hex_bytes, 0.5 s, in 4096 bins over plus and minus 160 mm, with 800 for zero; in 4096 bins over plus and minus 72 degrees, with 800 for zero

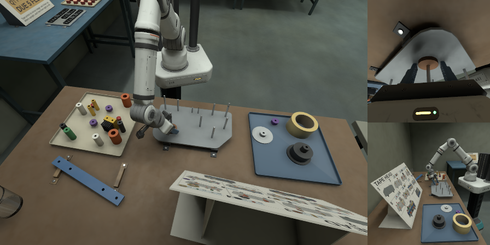R -47 671 486, 38 85 35, -68 0 73, 59. Base. Camera 721, 1 79 61, 100 -2 0

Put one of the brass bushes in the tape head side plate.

81B89359A7FF840801AEF800800800
